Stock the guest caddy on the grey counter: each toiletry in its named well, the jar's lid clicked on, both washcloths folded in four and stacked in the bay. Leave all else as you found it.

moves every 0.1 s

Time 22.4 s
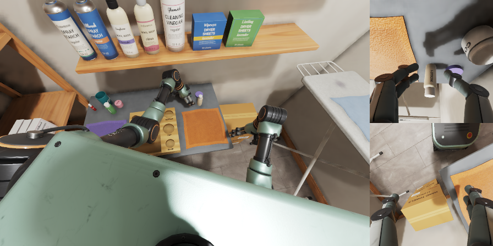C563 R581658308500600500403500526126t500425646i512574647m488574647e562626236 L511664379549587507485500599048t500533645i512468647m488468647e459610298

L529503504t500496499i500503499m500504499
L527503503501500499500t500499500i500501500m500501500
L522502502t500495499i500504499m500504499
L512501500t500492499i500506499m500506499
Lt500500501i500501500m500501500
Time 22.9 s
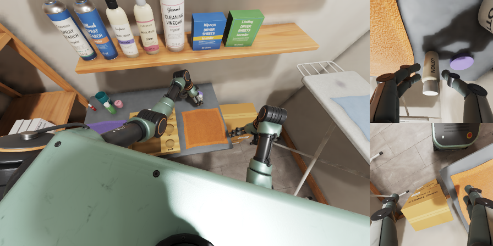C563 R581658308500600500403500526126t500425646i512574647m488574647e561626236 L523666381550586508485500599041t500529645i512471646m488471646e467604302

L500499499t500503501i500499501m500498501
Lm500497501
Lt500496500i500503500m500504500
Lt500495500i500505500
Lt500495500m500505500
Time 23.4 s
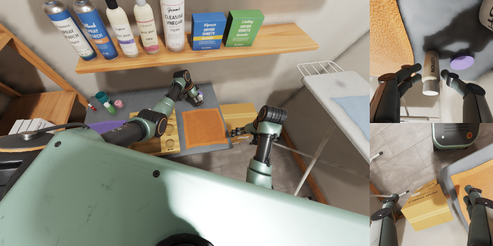C563 R581658308500600500403500526126t500425646i512574647m488574647e561626236 L523666381550586508484500599036t500526645i512474646m488474647e467604302

Lt500495500i500505500m500505500
Lt500495500i500505500m500505500
Lt500495500i500505500m500505500
Lt500499500i500501500m500501500
Lt500495498i500503499m500503499
Lt500490497i500506498m500506498
Lt500488495i500508497m500508497
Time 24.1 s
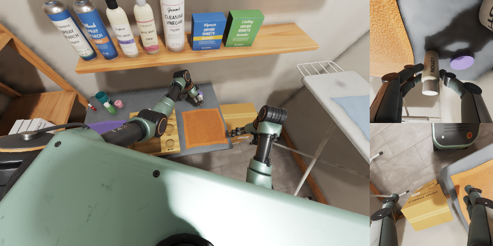C563 R581658308500600500403500526126t500425646i512574647m488574647e561626236 L523666381550586508484500599028t500523646i512478647m488478647e467604302

L498497498t500489496
L492490492500498500500t500489496i500509497m500509497
L484483485500497500500
L474484478500497500500
L466489472500496500500
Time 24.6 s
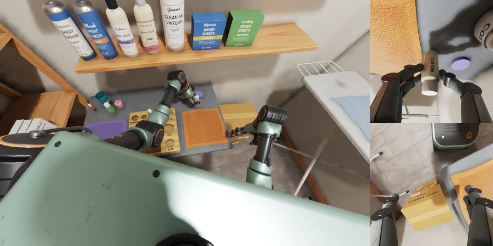C563 R581658308500600500403500526126t500425646i512574647m488574647e561626236 L515660374549587510480500598027t500522645i512478646m488479646e463612293

L462492468500496500500
L461489468500497500500
L461483469500498500500
L463476471
L465471474
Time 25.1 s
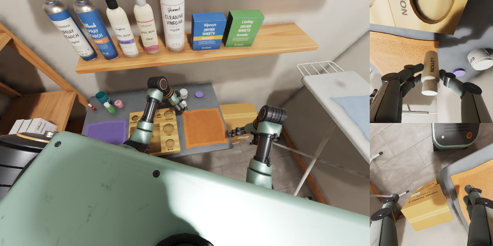C563 R581658308500600500403500526126t500425646i512574647m488574647e562626236 L494652357548587513476499597026t500522645i512478646m488479646e448623276

L470469478
L471466479499502500500
L471464479
L468461478500502499500
L468462477
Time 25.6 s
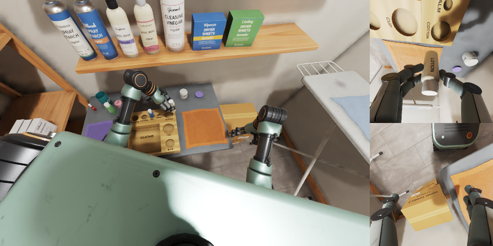C563 R581658308500600500403500526126t500425646i512574647m488574647e562625236 L478633345549586512478499598026t500522645i512478646m488479646e425622274

L472468480500501500500
L479477485499501500500
L490487492
L497495497
hold
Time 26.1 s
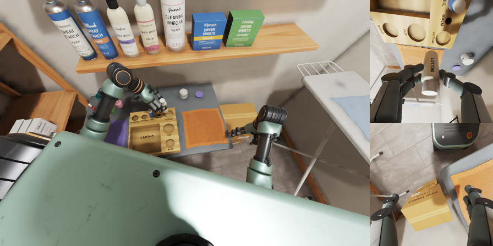C563 R581658308500600500403500526126t500425646i512574647m488574647e562625236 L471625340549587511479500598026t500522645i512478646m488479646e405613275

hold
hold
hold
L501498499
hold
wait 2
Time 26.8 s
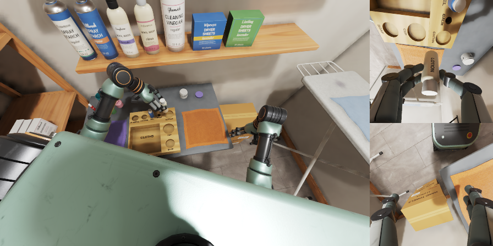C563 R581658308500600500403500526126t500425646i512574647m488574647e562626236 L471625340549586511479500598026t500522645i512478646m488479646e405613275

B501503505
B502510519
B504520537
B506528551
B506531555
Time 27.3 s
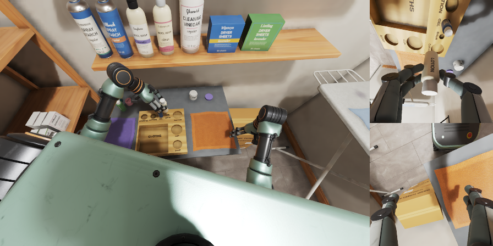C563 R580658309500600500403500526126t500425646i512574647m488574647e561626237 L470625340549587511479500598026t500522645i512478646m488479646e404613276

B506529552
B504521537
B502510518
hold
hold
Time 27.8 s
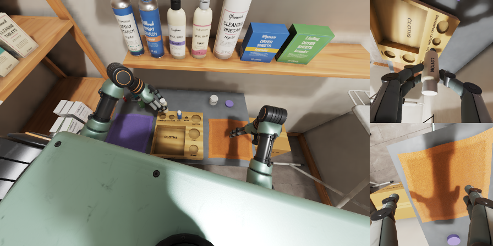C563 R582657308500600500403500526126t500425646i512574647m488574647e563626235 L472625340549586510479500598026t500522645i512478646m488479646e407614275

hold
hold
hold
hold
hold
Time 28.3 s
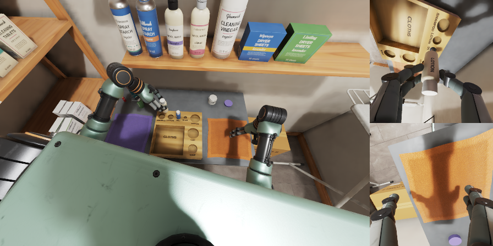C563 R581658308500600500403500526126t500425646i512574647m488574647e562625236 L471625340549586510479500598026t500522645i512478646m488479646e406613275

hold
L503510502
L505524507
L507537512
L509543513
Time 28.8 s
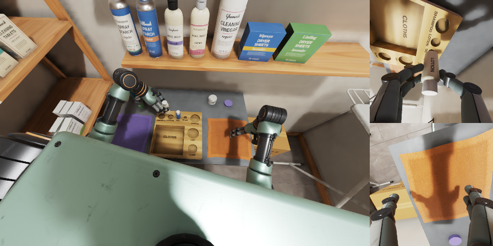C563 R581658308500600500403500526126t500425646i512574647m488574647e562626236 L472632342549586510479500598026t500522645i512478646m488479646e412618273

L507541509
L504531504
L501517501
L500504499
hold
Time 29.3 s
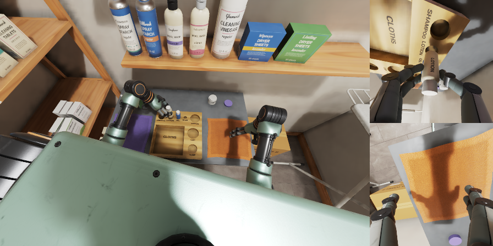C563 R581658308500600500403500526126t500425646i512574647m488574647e562625236 L475649346549586510479500598026t500522645i512478646m488479646e420622269

hold
L500504500
L501510500
L501511500
L500508499
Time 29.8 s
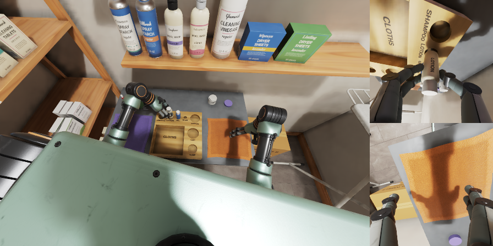C563 R581658308500600500403500526126t500425646i512574647m488574647e562626236 L475652347549586511479500598026t500522645i512478646m488479646e421622268

L500508499
L500508499
L500507499
L500507499
L500504499
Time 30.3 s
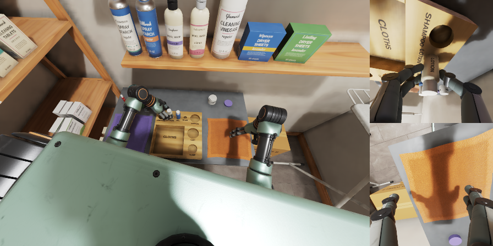C563 R581658308500600500403500526126t500425646i512574647m488574647e562626236 L475657347549587510479500598026t500522645i512478646m488479646e422623266

hold
hold
Lt500495499i500505499m500504499
L500500499t500499500i500501500m500501500
Lt500501500i500498500m500498500
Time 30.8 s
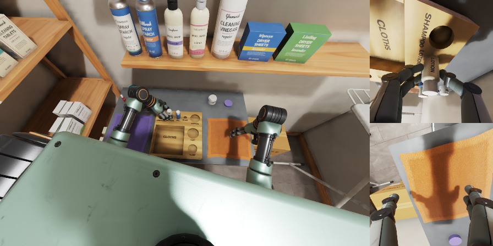C563 R581658308500600500403500526126t500425646i512574647m488574647e562626236 L475657347549586511479500598028t500523646i512477646m488478647e422623266

Lt500502500i500497500m500497500
Lt500504500i500496500m500496500
Lt500509500i500492500m500492500
Lt500515500i500487500m500486500
Lt500512500
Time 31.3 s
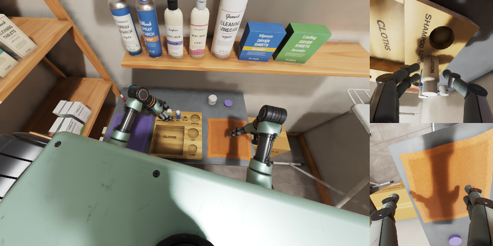C563 R581658308500600500403500526126t500425646i512574647m488574647e562626236 L475658346549587511479500598045t500532646i512469647m488470647e422623266

hold
hold
L500499500
hold
hold
L500498499
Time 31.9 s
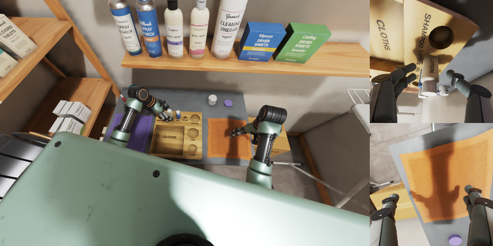C563 R581658308500600500403500526126t500425646i512574647m488574647e562625236 L475658347549587511479500598060t500539646i512462646m488462647e422623266

L496492498
L489482497
L482475496
L477470494
L475472495500497501500
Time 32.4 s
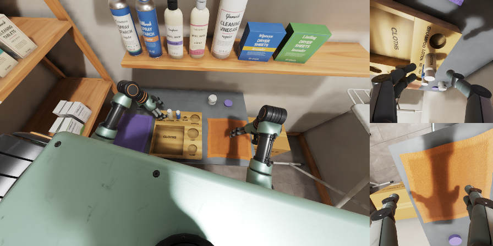C563 R581658308500600500403500526126t500425646i512574647m488574647e562626236 L468648345549587511479500598060t500539646i512462646m488462647e409618268

L476481499499490502500
L476490504498481503500
L473497509498472504500
L471502513498467505500
L470504514498465504500
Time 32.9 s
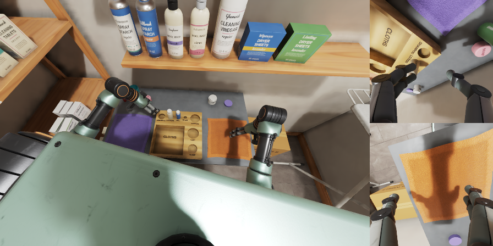C563 R581658308500600500403500526126t500425646i512574647m488574647e562625236 L453643349536590525443500582060t500539646i512462646m488462647e394608267

L469505515498464504500
L468504515498464504500
L468503515498464504500
L469501513498464503500
L472500511498465501500
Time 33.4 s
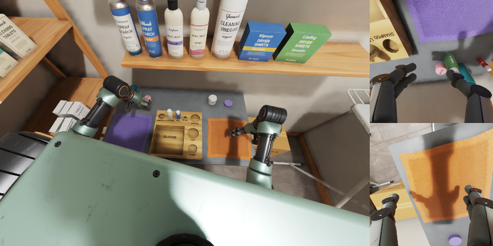C563 R581658308500600500403500526126t500425646i512574647m488574647e562625236 L434646358506593536402498522060t500539646i512462646m488462647e393607268

L474501511498466500500
L478504511498470499500
L483509512498477499500
L489510509499486499500
L496504504500494500500
